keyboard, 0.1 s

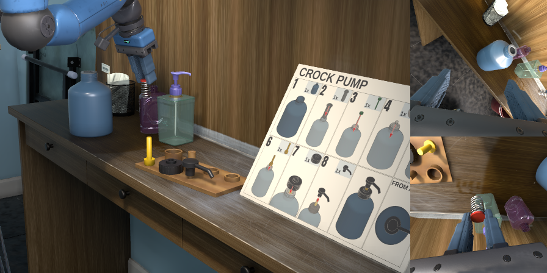R -143 289 1574, 22 94 27, -78 1 62, 23. L -519 219 1678, 49 76 42, 87 -39 -30, 94. Base. Camera 483, 0 27 96, 100 -1 0

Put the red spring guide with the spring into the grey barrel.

R> a15 r8 w17 q2 x11
